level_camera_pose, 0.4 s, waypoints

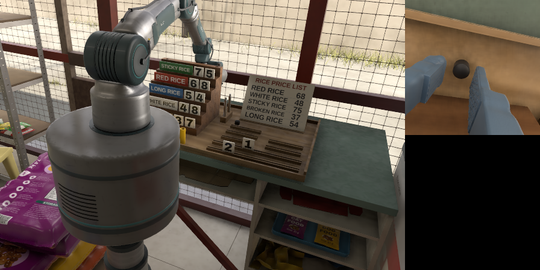R 23 553 1462, 4 100 -9, 88 -8 -47, 33. Base. Camera 594, 2 45 89, 100 -5 0
R506638615504600491588492453033 B500500500

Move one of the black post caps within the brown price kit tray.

R505643616504600492588492453015
